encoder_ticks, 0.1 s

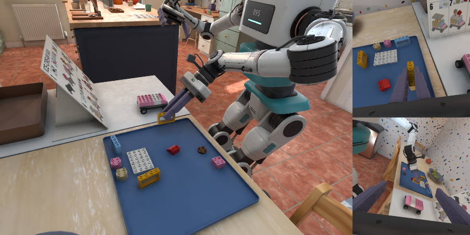R joints 29 53 -4 99 -54 90 -82, 427 -212 1032, 2 95 -31, 91 11 40, 128. L joints 87 47 -110 122 -153 77 102, 539 217 832, 72 14 -68, 18 -98 0, 14. Torso joints 299. Camera 642 804 1233, -19 -80 -57, -98 20 5
2378,2650,2007,3169,1435,3068,1114,128,3037,2584,796,3438,312,2922,3206,14,299

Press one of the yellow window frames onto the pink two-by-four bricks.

2377,2650,2007,3168,1435,3068,1112,128,3030,2475,820,3372,343,2950,3216,0,301
